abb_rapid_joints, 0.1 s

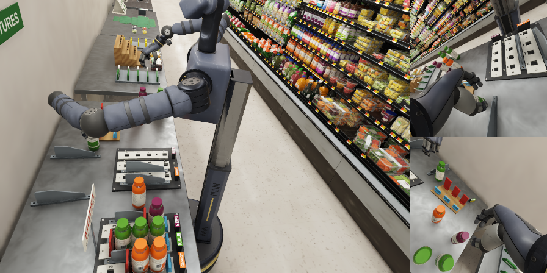R joints 44 116 -58 124 114 -35 -22, 369 -432 319, 0 0 -100, 91 42 0, 32, tips 15 23 124, 24 70 126, 6 70 125, -10 40 66, -22 40 59. L joints 73 26 -89 69 116 -82 -98, 508 90 163, 0 0 -100, 71 70 0, 38, tips 15 -21 125, 24 -73 125, 6 -74 125, -10 -40 66, -21 -39 60. Torso joints 873. Base. Camera 57 1015 921, -5 -81 -59, -99 -5 16
T_ROB_R: MoveAbsJ [44.1,115.7,-58.4,123.5,113.6,-35.4,-22.2], vmax, fine, tool0;
T_ROB_R: g_MoveTo 31.8;
T_ROB_R: Set_thumb [15.0,23.3,123.8];
T_ROB_R: Set_index [24.1,70.1,125.6];
T_ROB_R: Set_middle [6.1,70.0,125.1];
T_ROB_R: Set_ring [-9.8,40.1,65.7];
T_ROB_R: Set_little [-21.6,39.5,59.3];
T_ROB_L: MoveAbsJ [73.1,25.7,-89.2,68.9,115.6,-81.6,-97.9], vmax, fine, tool0;
T_ROB_L: g_MoveTo 38.0;
T_ROB_L: Set_thumb [15.2,-20.5,124.7];
T_ROB_L: Set_index [23.7,-73.3,125.5];
T_ROB_L: Set_middle [6.2,-73.6,125.5];
T_ROB_L: Set_ring [-9.5,-40.2,66.0];
T_ROB_L: Set_little [-20.8,-38.8,59.6];
Set_torso [873.2];
Set_base [0.0,0.0,0.0];

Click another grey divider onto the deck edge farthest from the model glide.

T_ROB_R: MoveAbsJ [44.2,115.8,-58.3,123.5,113.8,-35.6,-22.3], vmax, fine, tool0;
T_ROB_R: Set_thumb [15.2,23.3,123.9];
T_ROB_R: Set_index [24.1,70.6,125.6];
T_ROB_R: Set_ring [-9.8,40.1,65.5];
T_ROB_R: Set_little [-21.0,39.6,58.8];
T_ROB_L: MoveAbsJ [73.6,26.5,-90.0,67.8,117.3,-76.2,-92.6], vmax, fine, tool0;
T_ROB_L: g_MoveTo 37.9;
T_ROB_L: Set_thumb [15.2,-20.1,124.6];
T_ROB_L: Set_index [23.7,-73.4,125.3];
T_ROB_L: Set_middle [6.3,-73.7,125.6];
T_ROB_L: Set_ring [-9.5,-40.1,66.0];
T_ROB_L: Set_little [-21.2,-38.8,59.7];
Set_torso [872.1];
Set_base [0.1,0.0,0.0];
